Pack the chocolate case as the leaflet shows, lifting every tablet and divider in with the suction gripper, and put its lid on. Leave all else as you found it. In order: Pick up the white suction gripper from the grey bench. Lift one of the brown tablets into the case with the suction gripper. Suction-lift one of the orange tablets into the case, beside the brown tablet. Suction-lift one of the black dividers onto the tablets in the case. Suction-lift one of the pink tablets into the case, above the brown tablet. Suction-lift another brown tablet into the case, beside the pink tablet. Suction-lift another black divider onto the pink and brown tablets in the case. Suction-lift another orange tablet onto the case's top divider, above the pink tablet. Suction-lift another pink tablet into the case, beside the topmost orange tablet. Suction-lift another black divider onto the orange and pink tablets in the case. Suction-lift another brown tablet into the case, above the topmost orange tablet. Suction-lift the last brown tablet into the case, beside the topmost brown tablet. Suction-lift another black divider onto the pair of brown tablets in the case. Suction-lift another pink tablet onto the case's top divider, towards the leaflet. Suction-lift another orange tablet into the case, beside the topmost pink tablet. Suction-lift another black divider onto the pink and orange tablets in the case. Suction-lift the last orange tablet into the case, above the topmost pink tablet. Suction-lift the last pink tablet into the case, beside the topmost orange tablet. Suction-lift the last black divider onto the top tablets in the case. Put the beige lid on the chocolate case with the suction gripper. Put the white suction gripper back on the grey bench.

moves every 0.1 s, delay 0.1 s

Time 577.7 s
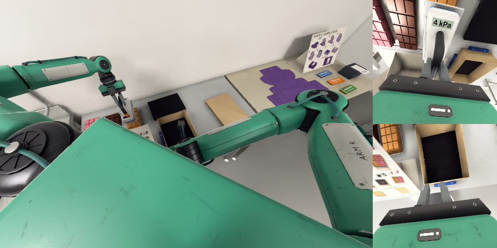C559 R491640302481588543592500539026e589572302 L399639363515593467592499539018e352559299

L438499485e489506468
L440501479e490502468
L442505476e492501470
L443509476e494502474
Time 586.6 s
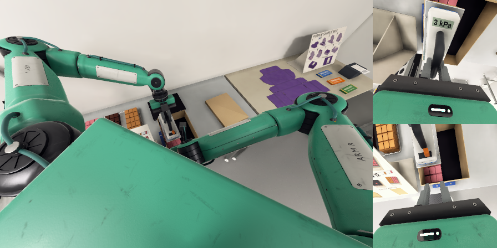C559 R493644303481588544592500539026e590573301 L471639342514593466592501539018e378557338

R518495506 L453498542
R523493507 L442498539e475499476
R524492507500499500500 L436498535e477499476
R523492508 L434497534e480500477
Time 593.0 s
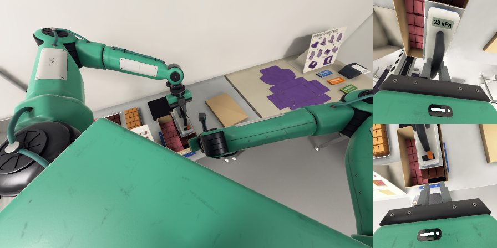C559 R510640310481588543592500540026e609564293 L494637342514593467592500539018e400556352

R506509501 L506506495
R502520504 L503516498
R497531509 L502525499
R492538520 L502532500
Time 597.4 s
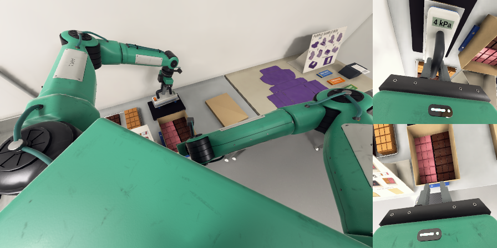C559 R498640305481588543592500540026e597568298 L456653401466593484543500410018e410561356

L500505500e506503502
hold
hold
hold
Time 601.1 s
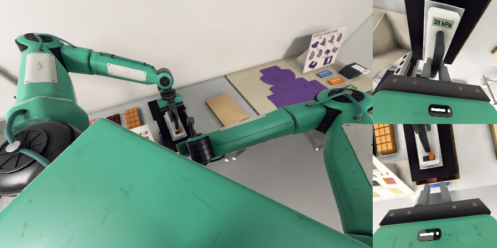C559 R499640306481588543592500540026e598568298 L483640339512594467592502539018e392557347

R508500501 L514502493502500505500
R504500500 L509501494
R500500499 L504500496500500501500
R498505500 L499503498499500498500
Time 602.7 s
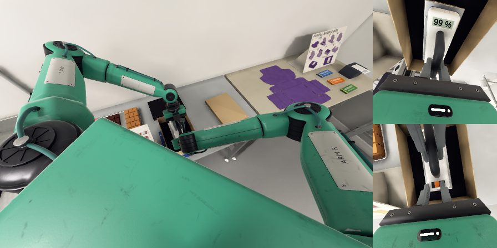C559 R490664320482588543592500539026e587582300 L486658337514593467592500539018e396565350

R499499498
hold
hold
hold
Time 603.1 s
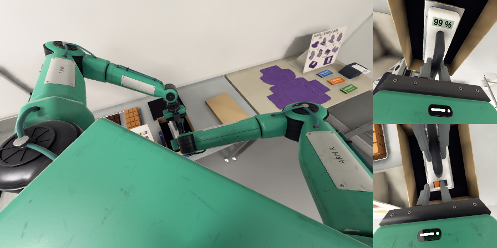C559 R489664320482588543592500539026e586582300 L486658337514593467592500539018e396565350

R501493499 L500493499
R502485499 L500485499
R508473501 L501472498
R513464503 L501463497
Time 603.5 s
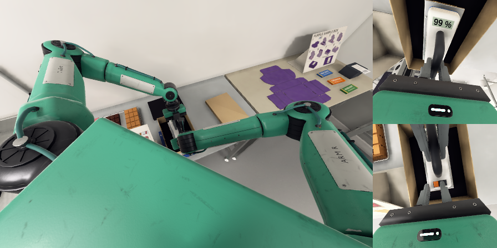C559 R490659320481588543592500539026e589578300 L486654337513593467592501539018e395562349

R514463504 L500462498
R512469503 L500468498e495488497
R508481500 L500480499e498491499
R505491494 L500490499e500495500
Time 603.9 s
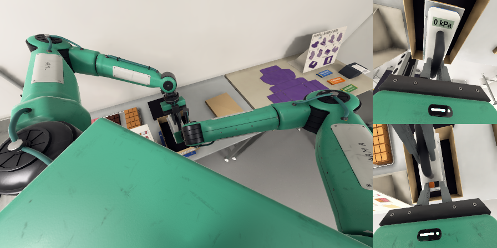C559 R495646322481588543592500539026e594569300 L486640337514593467592500539018e391558347

R508497483 L500496499
R512499472
R514500466 L499498502
R512499468 L497497507
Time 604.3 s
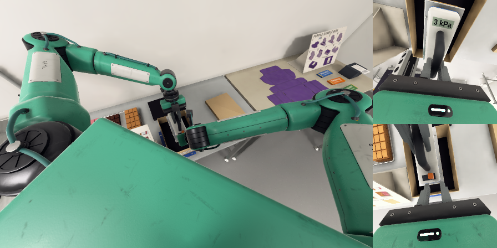C559 R499645313481588543592500539026e599569298 L486639337514593466592500539018e391557347

R506499480 L493498516
R499498491 L489498525
R492497494e495505502 L484498530
R488495493e490504504 L478498530
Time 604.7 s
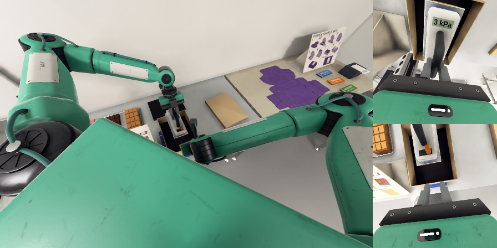C559 R501644307482588543592500539026e598571298 L481639346514593466592501539018e388557345

R486493492 L466498526501499500500
R485492492 L454497521
R485493491 L442497516
R486494492 L435498513
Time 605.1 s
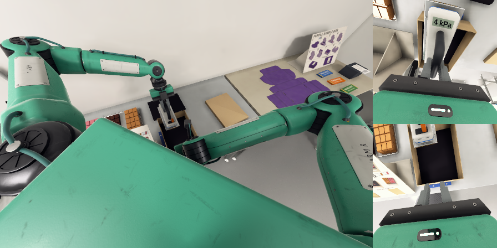C559 R494642304482588543592500539026e591571300 L464639357514593467592500540018e375558335

R490495494 L432502512
R494496496 L432505513
R498498497 L433510513
L433514513
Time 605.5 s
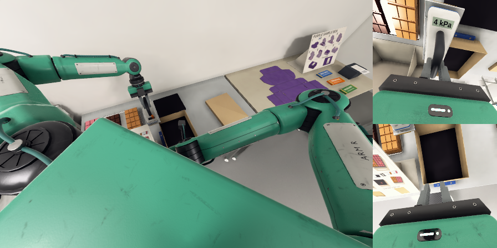C559 R491640302482588543592500539026e589571302 L435642363514593467592500540018e363559319

L437516511500499501500
L443515510
L460510507
L476505503
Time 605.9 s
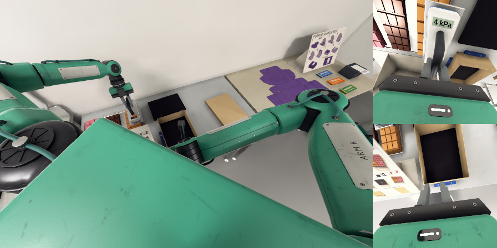C559 R491640302482588543592500539026e589571302 L408649368514593466591501541018e358559312

L490501501
hold
hold
hold
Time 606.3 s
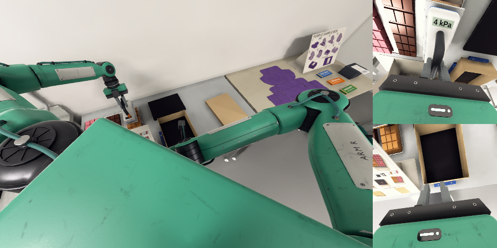C559 R491640302482588543592500539026e589571302 L404650368514593466591501540018e358559312

L503498492
L506500484500501500500
L509507478500502500500
L510513477500502499500
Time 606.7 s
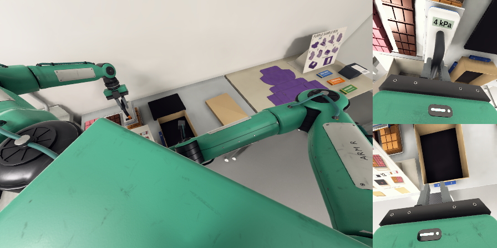C559 R491640302482588543592500539026e589571302 L405651364513593466592501539018e357559310

L507514484
L503513493
L502507498
hold
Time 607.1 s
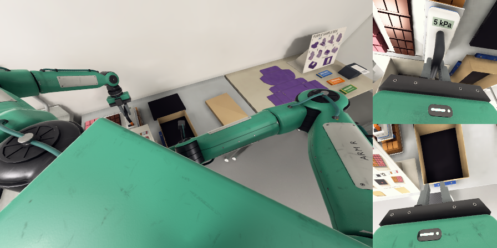C559 R491640302482588543592500539026e588571302 L408657360514593466592500538018e357559311

L500500499
L502494499
L509481502
L518467506
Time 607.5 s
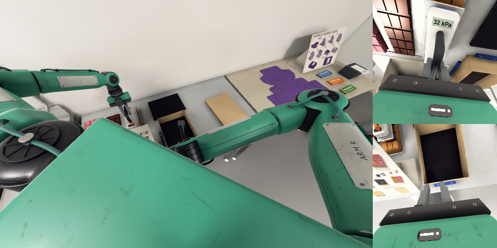C559 R491640302482588543592500539026e589571302 L408656359514593466592501538018e357559310

L532458512
L544458515
L551467516
L555479513
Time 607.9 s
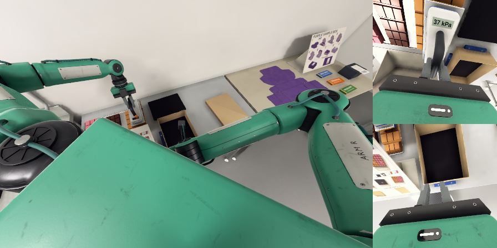C559 R491640302482588543592500539026e589571302 L423641366513593466592501538018e362559318

L559488505e527501536
L561494497e530498536
L561496489
L556496484
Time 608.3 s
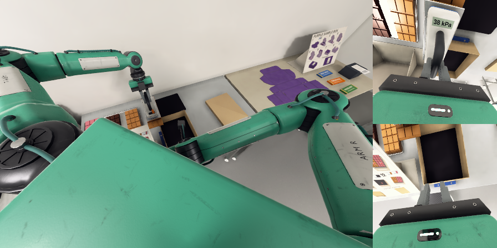C559 R491640302482588543592500539026e588571301 L449638367514593466592501538018e374559332

R500499498 L544496477
L532497473
L521497469
L515497467
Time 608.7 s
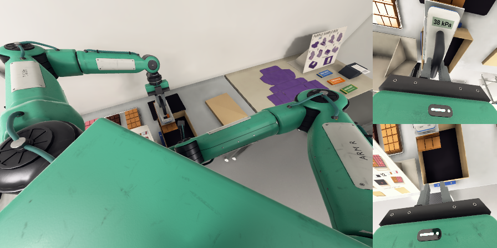C559 R490640302482588543592500539026e588571302 L467637358514593467592500538018e379560338

L514497465
L514497466
L513497468e505499504
L511497472
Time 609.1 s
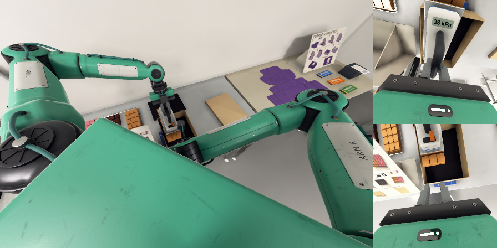C559 R490640302482588543592500539026e588571302 L473637344514593467592500538018e380561339

L508496480500499500500
L505497487
L502497493
hold
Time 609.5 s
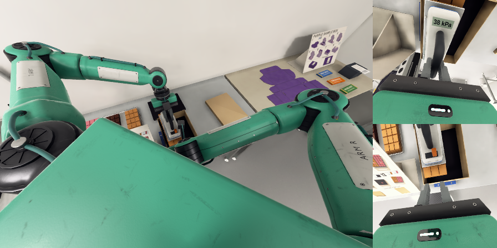C559 R490640302482588543592500539026e588571302 L476637337514593467592500539018e381561340

hold
hold
L501497493
R501500498 L501498487
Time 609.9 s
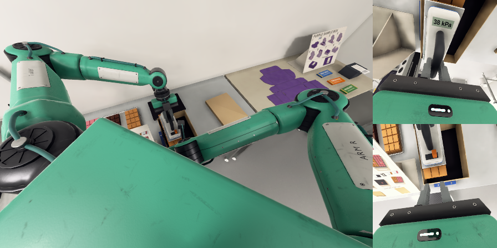C559 R490640302482588543592500539026e588571302 L476637336514593467592500539018e381561339

R501503499 L501501488
R500509501 L500506493
R497521508 L500515496
R493531516 L499525498
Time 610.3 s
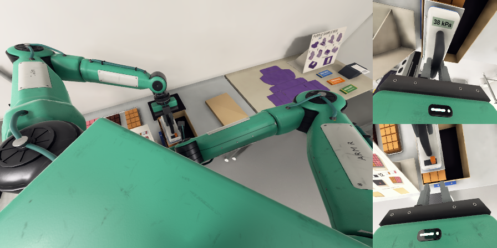C559 R490645304482588543592500539026e587574302 L476642333514593467592500539018e381563340

R490536524 L498529498
R488535529 L498528498e507509504
R490526523 L499520498e507506504
R494515513 L499511498e505502503
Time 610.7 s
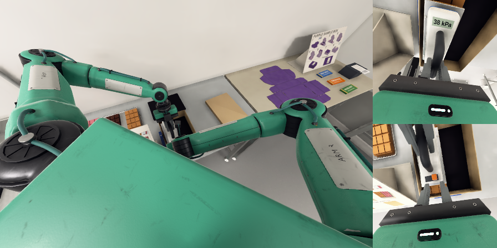C559 R485660315482588543592500539026e582581301 L476655332514593467592500539018e384567341

R493505502 L500503498e504501502
R490500495
R489499494
R489499494
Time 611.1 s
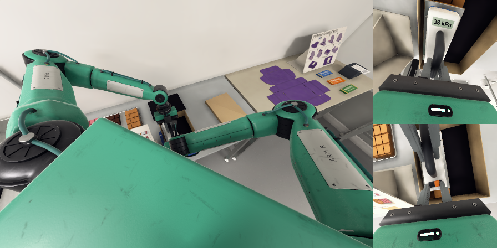C559 R481661315482588543592500539026e578583302 L475656332514593467592500539018e384567341

R494499496
hold
hold
hold
hold
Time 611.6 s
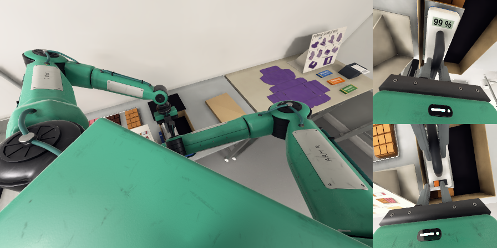C559 R479661315482588543592500539026e577583302 L476656332514593467592500539018e384567341

R501493499 L500492498
R502485499 L500484498
R507474501 L500473499
R512466503 L501466498
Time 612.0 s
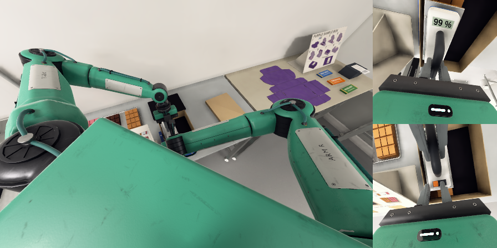C559 R481655315482588543592500539026e579579303 L475650332514593467592500539018e382565340

R513468504 L501467498
R512476502 L500474498
R508486500 L500485499
R505494495
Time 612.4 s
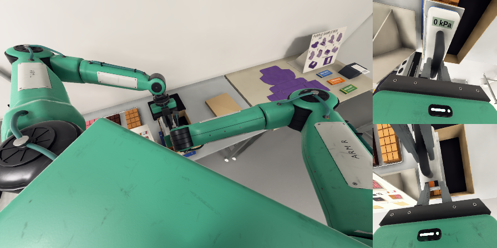C559 R485645317481588543592500539026e584571303 L475639332514593467592500539018e380562339

R507498483 L501497499
R511499472e510506496 L500497500
R513499468 L498497504
R513500470 L495498511
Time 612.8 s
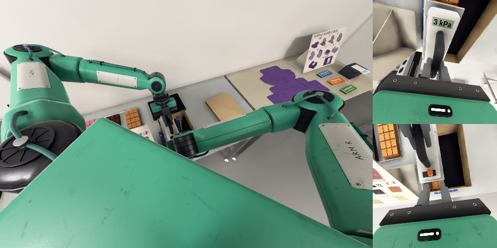C559 R489645307481588543592500539026e588573301 L475640333514593467592500539018e380562338

R510500481 L489498525
R509498494 L482498537
R513496503 L471498543
R518495506 L460498544
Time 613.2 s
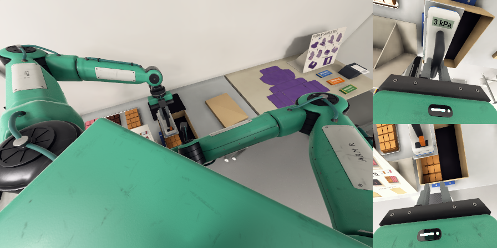C559 R494644303482588543592500539026e592573300 L466640348514593466592500539018e376561335

R522493507 L448498540
R524492508 L439498536e479495478
R523493508 L434498534e481494479
R522493508 L433497533
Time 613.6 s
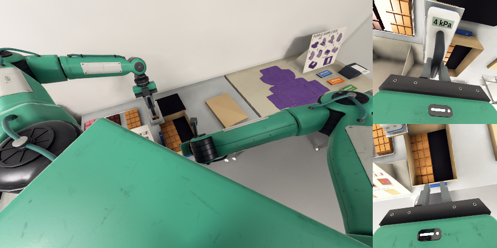C559 R504641308482588543592500539026e603567296 L441640365515593466592500539018e367559325

R517495506500499500500 L435498527
R512496503 L439498518
R506498500 L444498503
R502499499 L450497491
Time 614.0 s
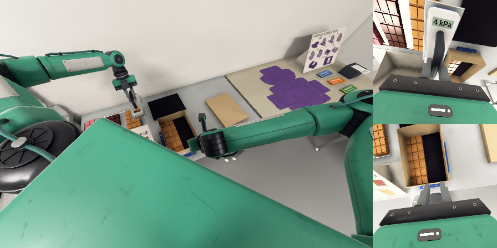C559 R509640310481588543592500540026e608564293 L414639372514593466592500539018e360558315

L453498483
L454498480500501501500
L454498480
L456497480
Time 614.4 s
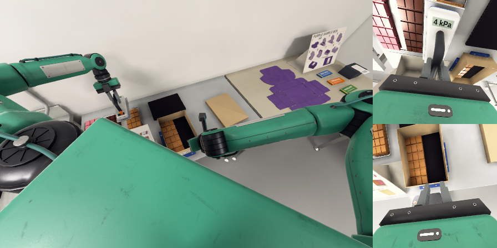C559 R510640310481588543592500540026e609564293 L393639365514593466592501539018e353557302

L456498480
Re499501500 L454498480e491500474
L455500480e492502476
L455504480
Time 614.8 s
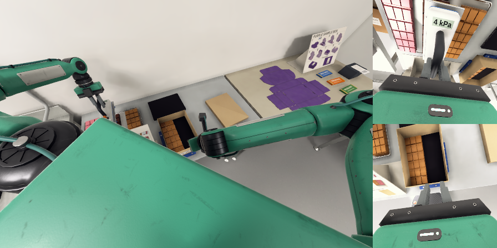C559 R510640310481588543592500540026e609565293 L373640357514593466592501538018e349556290

L455510480
L455514480
L459515482
L463513483
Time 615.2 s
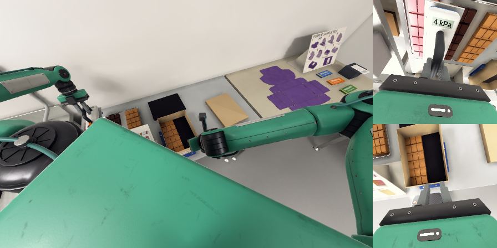C559 R510640310481588543592500540026e609564293 L354646348514593466592501539018e347555283

L473509487
L484505492e499504500
L494501496
hold
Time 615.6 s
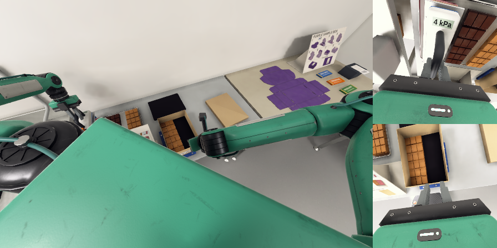C559 R510640310481588543592500540026e609564293 L346650345514593466592501539018e347556281

L500497499
hold
L501497498
L504498492
L506500485500499500500
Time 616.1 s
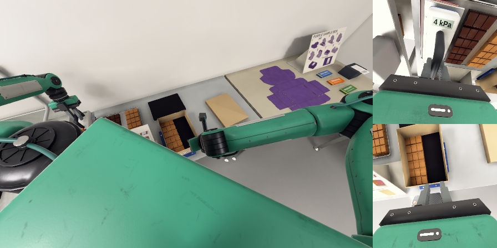C559 R510640310481588543592500540026e609564293 L346650343513593466592501538018e347555280

L509506478500498499500
L510512476
L507515484
L502513493
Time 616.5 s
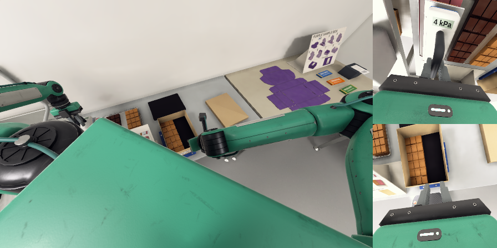C558 R510640310481588543592500540026e609565294 L349656336515593466592500540018e346555276

L501507498
hold
L500499499
L501493500
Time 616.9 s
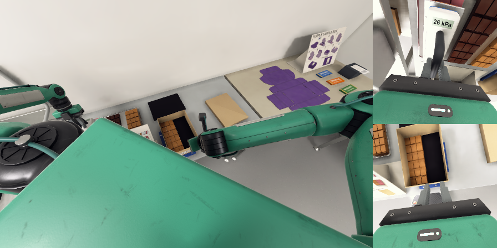C558 R509640311481588543592500540026e608565294 L349657336515593466592500540018e346555277

L508480502
L517465505e499498492
L528458508e499501492
R502499497 L536458512e500500500
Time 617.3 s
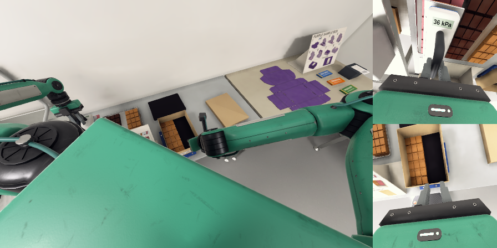C559 R510640310481588543592500540026e610564293 L356646338514593466592501540018e346554273

L541469515e502500512
L542482517e503501520
L542491517e504504525
L543494517e505504528
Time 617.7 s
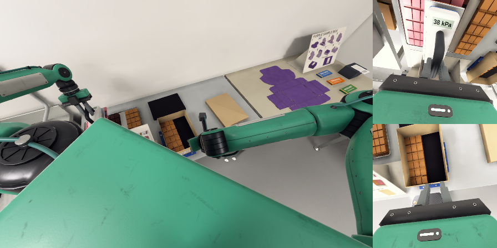C559 R510640310481588543592500540026e609564293 L374637346514593466592501540018e346554279

L544496516e506505529
L543496515
L544496515
L544496516
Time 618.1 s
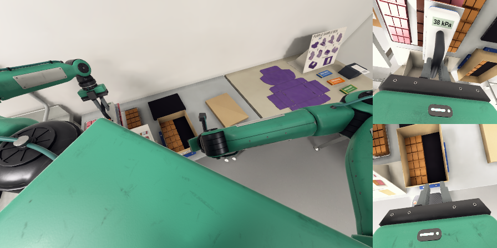C559 R510640310481588543592500540026e609564293 L393637354515593466592500540018e349556292

L543497516
L542497516
L542496516
L542496516
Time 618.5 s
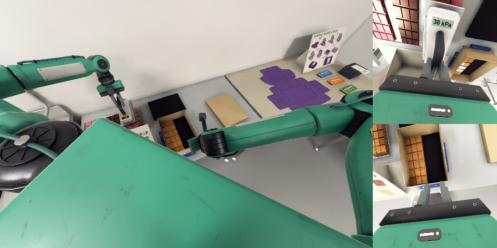C559 R509640310481588543592500540026e609564293 L411637362515593466592500540018e355557306

L543496516
L543497515
L544497513501501500500
L546496509e523502532
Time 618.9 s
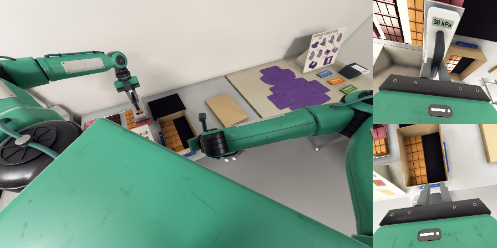C559 R509640310481588543592500540026e609564293 L430637369514593466592500540018e363559320

L550496497e523501529
L555496485e522500526
L560496473e523502525
L562496466e526502526
